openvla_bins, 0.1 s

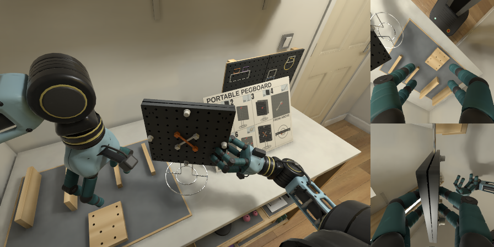R 93 76 522, -95 -32 -2, -21 65 -73, 18, tips 19 -17 130, 19 17 131, -19 17 131, -19 -17 131. L -164 118 369, -6 73 68, -43 59 -68, 63, tips 18 40 131, 19 -40 131, -19 -40 131, -19 40 131. Base. Head -27 41. Camera 1476, 0 -75 -66

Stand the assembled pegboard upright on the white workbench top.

138 132 125 127 128 128 7 128 128 128 128 128 128 128 128 128 128 128 128 128 128 128 128 128 128 146 128 128 128 128 128 128 128 128 128 128 128 128 128 128 128 128 128
